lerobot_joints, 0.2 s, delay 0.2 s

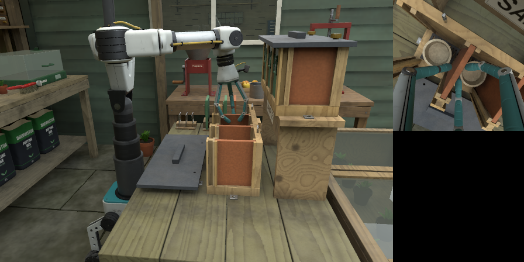R joints 103 67 -98 94 -90 81 -62, 564 -356 164, 16 2 -99, -2 -100 -3, 32, tips 0 -23 200, 19 11 199, -19 11 199. Torso joints 338. Base. Camera 525 -1364 500, -10 93 -36, 100 9 -2
{"j1.pos": 102.5, "j2.pos": 67.4, "j3.pos": -98.3, "j4.pos": 94.0, "j5.pos": -89.5, "j6.pos": 81.5, "j7.pos": -62.2, "grip.pos": 18, "thumb_x.pos": 0.0, "thumb_y.pos": -22.8, "thumb_z.pos": 199.7, "index_x.pos": 19.1, "index_y.pos": 10.9, "index_z.pos": 198.9, "middle_x.pos": -18.8, "middle_y.pos": 10.9, "middle_z.pos": 199.1, "t1.pos": 338.5, "forward.pos": 0.0, "left.pos": 0.0, "turn_left.pos": 0.0}

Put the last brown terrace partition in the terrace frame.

{"j1.pos": 107.1, "j2.pos": 64.6, "j3.pos": -95.5, "j4.pos": 96.2, "j5.pos": -87.5, "j6.pos": 89.6, "j7.pos": -46.9, "grip.pos": 18, "thumb_x.pos": 0.0, "thumb_y.pos": -22.7, "thumb_z.pos": 199.7, "index_x.pos": 19.1, "index_y.pos": 11.1, "index_z.pos": 198.9, "middle_x.pos": -18.8, "middle_y.pos": 11.1, "middle_z.pos": 199.2, "t1.pos": 338.5, "forward.pos": 0.0, "left.pos": 0.0, "turn_left.pos": 0.0}
